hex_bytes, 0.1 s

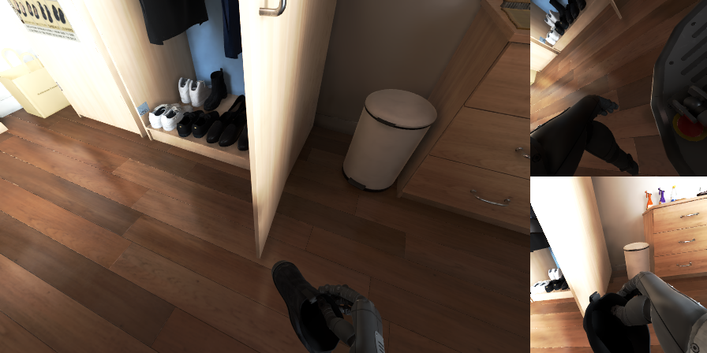R 112 483 120, -49 62 61, 63 -23 74, 0, tips 14 41 124, 20 54 125, 4 52 125, -12 48 122, -28 50 110. L -288 723 -212, -13 95 -28, -1 -28 -96, 96, tips 15 12 123, 21 -106 124, 4 -106 125, -13 -107 122, -28 -104 102. Base. Head 0 18. Camera 901, 0 75 66, 100 0 0

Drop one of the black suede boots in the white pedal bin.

800800800800800800FFF80080080080080080080080080080080080080080080080080080080080080000080080080080080080080080080080080080080080080081B6717CD800800
